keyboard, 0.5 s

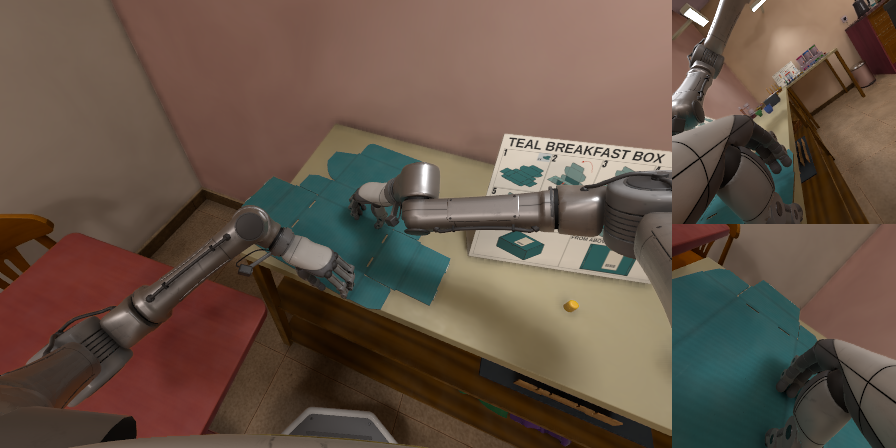R 84 644 518, 3 100 6, -77 -2 64, 45, tips 13 19 134, 25 80 136, 6 82 135, -11 82 131. L -9 639 310, 37 92 -12, -87 39 31, 45, tips 14 -20 134, 25 -81 136, 6 -81 135, -11 -82 131. Base. Head 4 52. Camera 663, 0 79 61, 100 0 0

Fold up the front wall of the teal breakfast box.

R> r1 thumb 1 1 0 index 0 1 0 L> d8 r45 w15 i8 l5
